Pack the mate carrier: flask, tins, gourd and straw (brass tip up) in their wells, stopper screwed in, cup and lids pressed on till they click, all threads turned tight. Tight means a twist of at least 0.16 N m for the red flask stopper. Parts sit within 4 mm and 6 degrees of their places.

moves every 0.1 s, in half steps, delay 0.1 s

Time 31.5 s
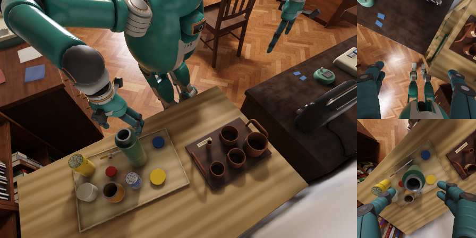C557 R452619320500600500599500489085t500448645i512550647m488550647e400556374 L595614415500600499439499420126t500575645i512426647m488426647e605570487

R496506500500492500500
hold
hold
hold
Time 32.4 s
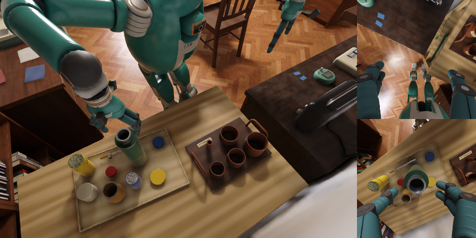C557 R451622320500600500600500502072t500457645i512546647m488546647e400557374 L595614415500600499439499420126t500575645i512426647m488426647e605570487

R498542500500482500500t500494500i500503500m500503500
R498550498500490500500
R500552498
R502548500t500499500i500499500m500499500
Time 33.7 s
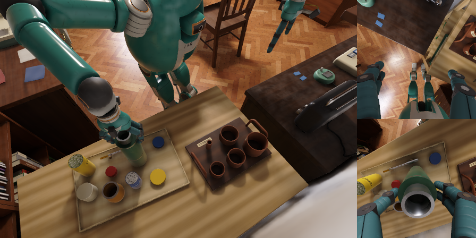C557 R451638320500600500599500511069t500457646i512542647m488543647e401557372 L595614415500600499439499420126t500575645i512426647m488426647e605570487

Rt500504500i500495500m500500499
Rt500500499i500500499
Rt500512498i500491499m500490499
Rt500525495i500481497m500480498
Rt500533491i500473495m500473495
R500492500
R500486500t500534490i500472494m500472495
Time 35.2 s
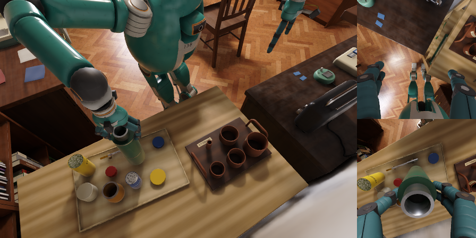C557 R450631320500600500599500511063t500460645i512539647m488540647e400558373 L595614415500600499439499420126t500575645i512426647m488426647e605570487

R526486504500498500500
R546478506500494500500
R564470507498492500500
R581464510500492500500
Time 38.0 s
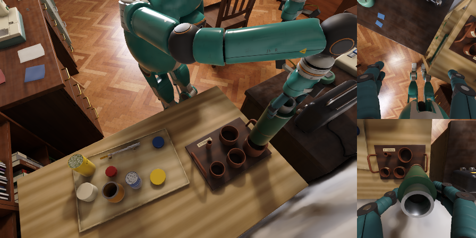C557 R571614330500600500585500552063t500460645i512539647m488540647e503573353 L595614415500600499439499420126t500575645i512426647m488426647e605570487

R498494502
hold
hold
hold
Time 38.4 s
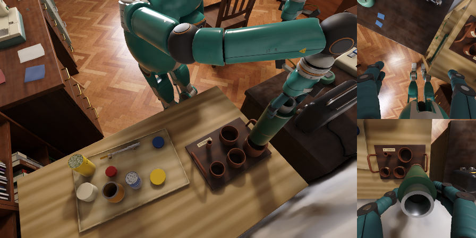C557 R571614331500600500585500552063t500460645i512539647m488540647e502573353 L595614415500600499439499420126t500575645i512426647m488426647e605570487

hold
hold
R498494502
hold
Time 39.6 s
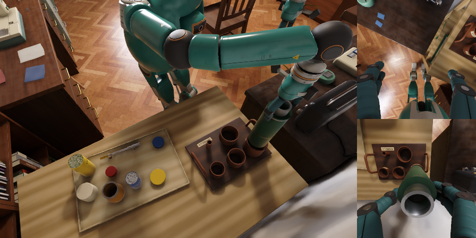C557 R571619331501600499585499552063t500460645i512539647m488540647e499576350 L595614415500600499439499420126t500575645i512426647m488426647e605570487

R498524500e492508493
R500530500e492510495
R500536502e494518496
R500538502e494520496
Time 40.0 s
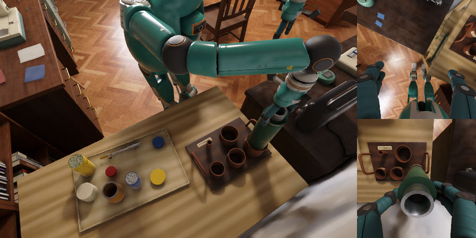C557 R571626331502600499585499552063t500460645i512539647m488540647e498579349 L595614415500600499439499420126t500575645i512426647m488426647e605570488

R498540502e494520494
R500534500e494516496
R500524500e496512498
R500514502e498508500
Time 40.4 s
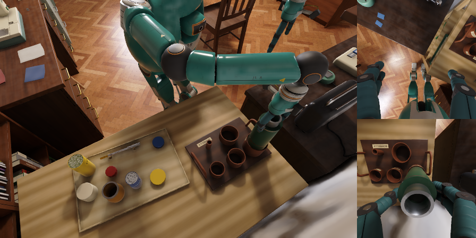C557 R571635330502600500585499552063t500460645i512539647m488540647e497583348 L595614415500600499439499420126t500575645i512426647m488426647e605570487

R500508502e498504502
R500502502
hold
R498502500
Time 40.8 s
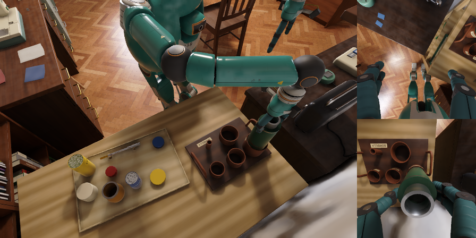C557 R571637331502600499585499552063t500460645i512539647m488540647e497584348 L595614415500600499439499420126t500575645i512426647m488426647e605570487

hold
hold
R498496502
Rt500526494i500479496m500479496
Rt500509499i500493499m500493499
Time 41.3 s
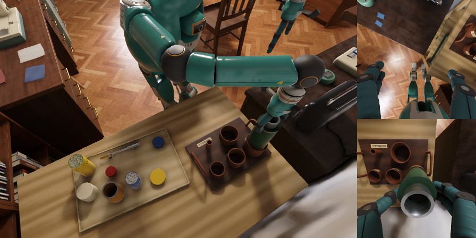C557 R570636331502600500585499552063t500460645i512539647m488540647e497584348 L595615415499600499439499420126t500575645i512426647m488426647e605570487

Rt500499500i500501500m500501500
Rt500498500i500502500m500502500
Rt500497500i500503500m500503500
Rt500496500i500504500m500503500
Rt500494500i500505500m500504500
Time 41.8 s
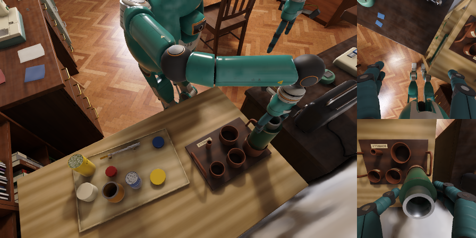C557 R570636331502600500585499552071t500456645i512543647m488546647e497584348 L595614415500600499439499420126t500575645i512426647m488426647e605570487

Rm500504500
Rm500503500
Rm500499500
hold
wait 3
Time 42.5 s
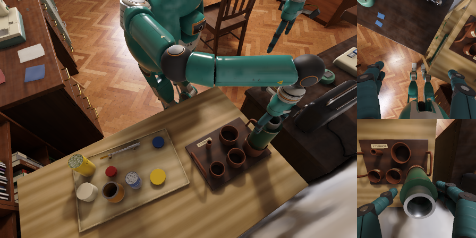C557 R570636331502600500585499552078t500452645i512547647m488547647e497584348 L595614415500600499439499420126t500575645i512426647m488426647e605570487

R502500498
hold
hold
hold
R500488500
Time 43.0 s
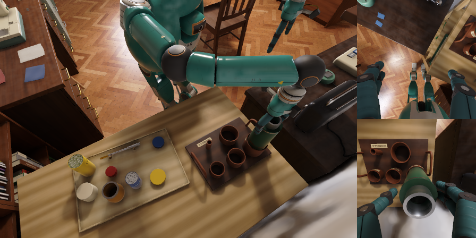C557 R571636331502600500585499552078t500452645i512547647m488547647e497584348 L595614415500600499439499420126t500575645i512426647m488426647e605570487

R500476500
R500458500
R498442502
R490430505
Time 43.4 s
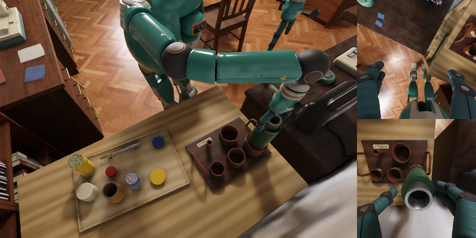C557 R571631331502600500585499552078t500452645i512547647m488547647e498582349 L595614415500600499439499420126t500575645i512426647m488426647e605570487

R477430508498498500500t500504500i500496500m500496500
R455448517500496500500t500508500i500494500m500494500
R430470523500496500500t500503500i500497500m500497500e426484468
R406494527500494502500t500509500i500492500m500492500e400492464
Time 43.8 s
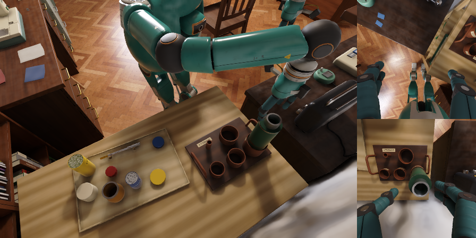C557 R563616334502600499584499554070t500457645i512543647m488543647e488575345 L595614415500600499439499420126t500575645i512426647m488426647e605570487

R387512529500492502500t500499500i500501500m500501500e384500467
R380520521502492500500m500501500e376502474
R379526511502492500500i500503500m500503500e377502484
R378528500502490502500t500498500e376498496
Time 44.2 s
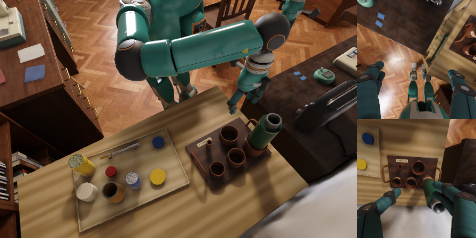C557 R539619339502600499581499558068t500457645i512542647m488542647e461575339 L595614415499600499439499420126t500575645i512426647m488426647e605570487

R378526490502490502500e375488510
R377526484502492502500
R377528482502492502500
R381528479502490500500
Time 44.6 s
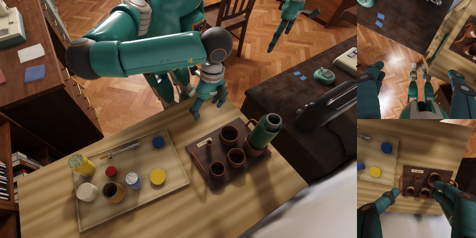C557 R512625337501600499577499564070t500456645i512543647m488543647e433571344 L595614415500600499439499420126t500575645i512426647m488426647e605570488

R381526477500490500500
R380526475500490502500
R382524475500492502500
R382524473500492500500
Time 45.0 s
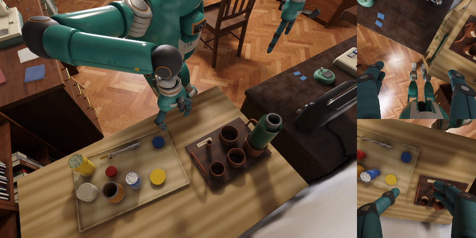C557 R488630332501600499572499569070t500456645i512543647m488543647e416564354 L595614415500600499439499420126t500575645i512426647m488426647e605570488

R382526471500490500500e443470568
R382526471500490502500
R382526469500492502500
R382524467500492502500
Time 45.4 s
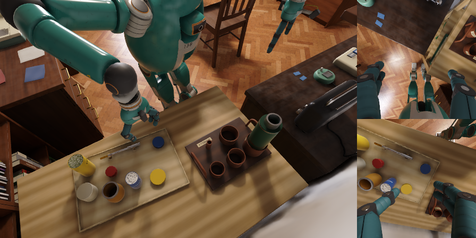C557 R458636326501600500567500574070t500456645i512543647m488543647e402556372 L595614415500600499439499420126t500575645i512426647m488426647e605570487

R384524467500490500500
R382526467500490500500
R382526465500490502500
R384526465500490502500
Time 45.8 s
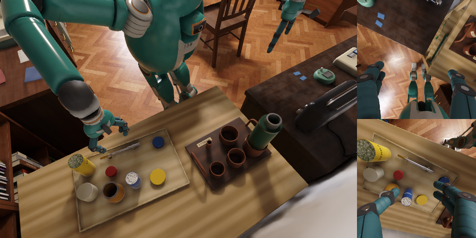C557 R432642319501600500562499578070t500456645i512543647m488543647e398554379 L595614415500600499439499420126t500575645i512426647m488426647e605570488

R386524465498492502500
R396522468498492500500
R412520473500492500500
R439514481
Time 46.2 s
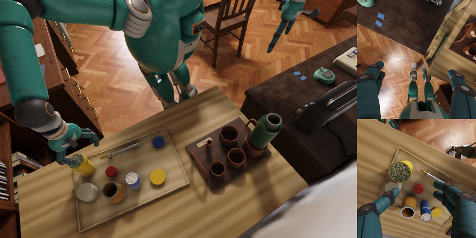C557 R408647312501600500557499582070t500456645i512543647m488543647e397557378 L595614415500600499439499420126t500575645i512426647m488426647e605570488

R465508487500498502500
R484504495498498502500
hold
hold
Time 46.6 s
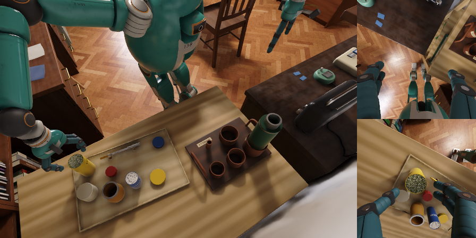C557 R401648309500600500555500583070t500456645i512543647m488543647e397558377 L595614415500600499439499420126t500575645i512426647m488426647e605570487

hold
hold
R498506498t500503500i500498500m500498500
R498516498t500507500i500495500m500495500
R500532498t500503500i500498500m500498500
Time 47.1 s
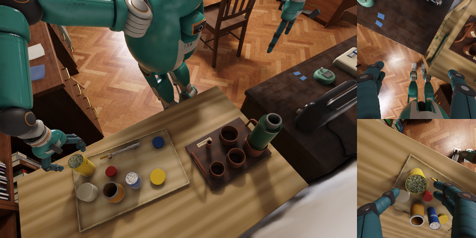C557 R400649309500600500555500583068t500458645i512542647m488542647e397558376 L595614415500600499439499420126t500575645i512426647m488426647e605570487

R498544498t500499500
R498546498i500501500m500501500
R500544500t500501500i500499500m500499500
R502532500t500506500i500496500m500496500
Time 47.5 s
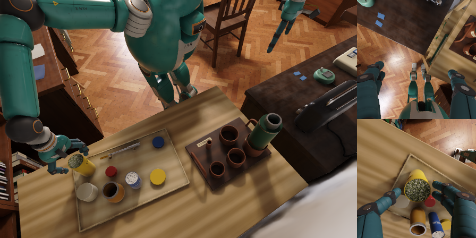C557 R400659309500600500555500583065t500459645i512540647m488540647e399561372 L595614415500600499439499420126t500575645i512426647m488426647e605570487

R500518500500500500500t500502500i500498500m500498500
Rt500504500i500496500m500496500
R500502500t500498500i500501500m500501500
Rt500504500i500496500m500496500
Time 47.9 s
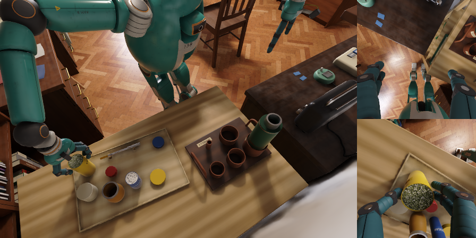C557 R400662309500600500555500583058t500462645i512538647m488538647e399562371 L595614415500600499439499420126t500575645i512426647m488426647e605570487

Rt500505500i500495500m500495500
hold
Rt500505500i500495500m500495500
Rt500502500i500498500m500498500
Rt500507499i500495499m500495499
Rt500512497i500491498m500491498
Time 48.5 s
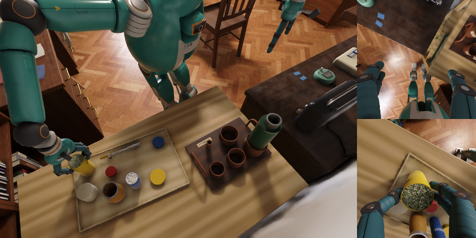C557 R400662309500600500555500583048t500468645i512533647m488533647e399562371 L595614415500600499439499420126t500575645i512426647m488426647e605570487

Rt500512497
R500498500t500513497i500490498m500490498
R500486500
R500474500
R500468500i500490498m500490498
R500468500e489496515
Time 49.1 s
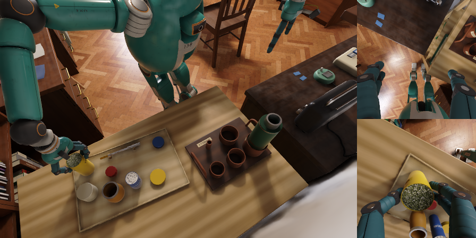C557 R400659309500600500555500583048t500468645i512533647m488533647e399561372 L595614415500600499439499420126t500575645i512426647m488426647e605570487

R500478500
hold
hold
hold
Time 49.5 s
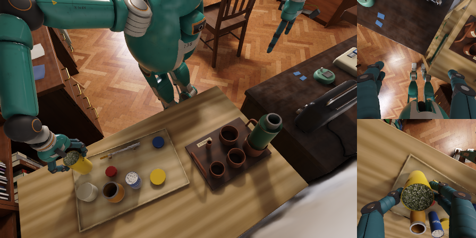C557 R400655309500600500555500583048t500468645i512533647m488533646e397560374 L595614415500600499439499420126t500575645i512426647m488426647e605570488

R514492501
R530484502500498500500
R554474504500496500500
R576466506500494500500
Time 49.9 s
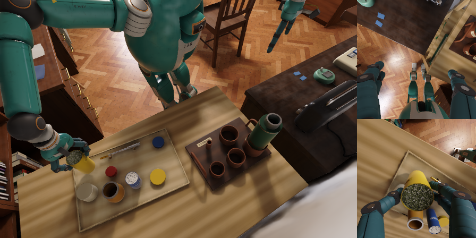C557 R407652309500600500554500584048t500468645i512533647m488533646e397559375 L595614415500600499439499420126t500575645i512426647m488426647e605570487

R598458506500494500500
R612456507500492500500
R618460507502492500500
R620464507502492500500
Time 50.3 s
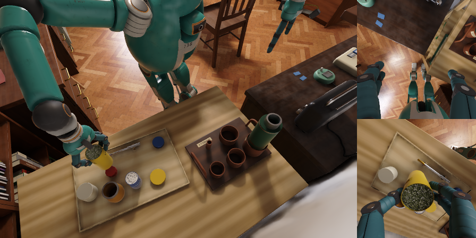C557 R427644310500600500550500587048t500468645i512533647m488533646e399557374 L595614415500600499439499420126t500575645i512426647m488426647e605570487

R624470508500492500500
R624476508500492500500
R624486508500492498500
R624494508500492498500
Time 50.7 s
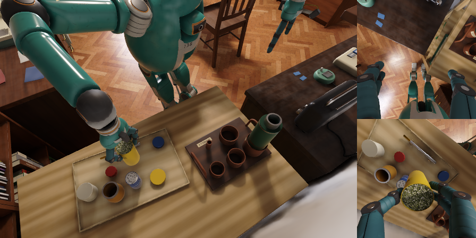C557 R458638312500600500544500590048t500468645i512533647m488533646e407561363 L595614415500600499439499420126t500575645i512426647m488426647e605570487

R624498508500490500500
R626498508500490500500
R626498506500492498500
R626500508500492498500
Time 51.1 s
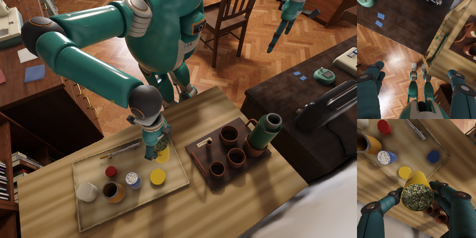C557 R486638313500600500538500593048t500468645i512533647m488533646e422569350 L595614415500600499439499420126t500575645i512426647m488426647e605570487

R626500508500492500500e596534449
R626500508500492500500e601528460
R626504506500492500500e609526468
R624510508500492500500e612528477
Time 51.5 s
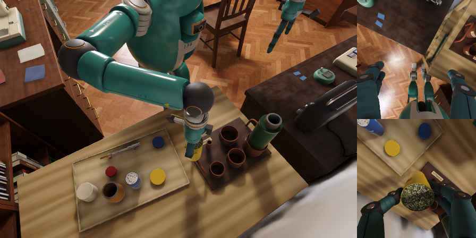C557 R514639315499600500532500595048t500468645i512533647m488533646e444576340 L595615415500600499439499420126t500575645i512426647m488426647e605570487

R626512508500492498500e615526487
R622518508500492498500
R610516507498492498500
R594516505498492500500
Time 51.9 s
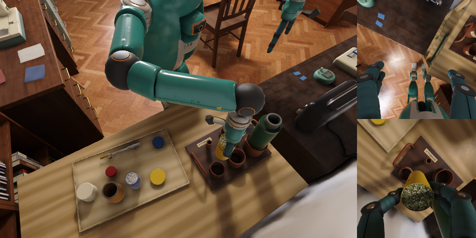C557 R541642316500600501526500597048t500468645i512533647m488533646e470582339 L595614415500600499439499420126t500575645i512426647m488426647e605570487

R566510503
R540506503
R516504501500498498500
R504500500
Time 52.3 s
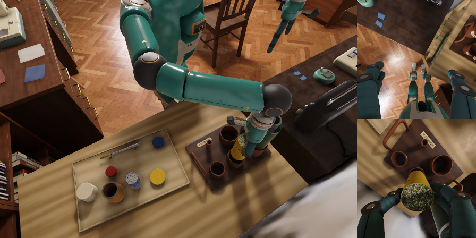C557 R551644317500600500524500597048t500468645i512533647m488533646e480584341 L595614415500600499439499420126t500575645i512426647m488426647e605570487

hold
hold
R500500500
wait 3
R498504500
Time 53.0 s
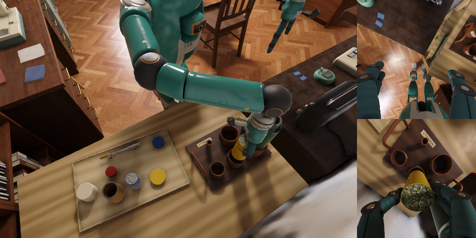C557 R551644316500600500523500597048t500468645i512533647m488533646e480584341 L595614415500600499439499420126t500575645i512426647m488426647e605570488

R498510500498500500500
R496518500
R496524500
R498528500
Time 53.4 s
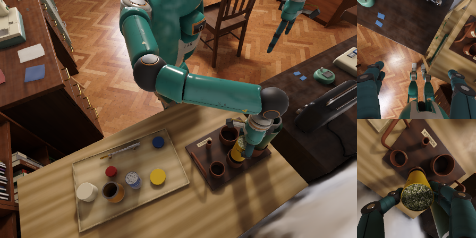C557 R550648316500600499523500597048t500468645i512533647m488533646e479586341 L595614415500600499439499420126t500575645i512426647m488426647e605570488

R500530500
R500536500
R500540500e502512500
R500540502
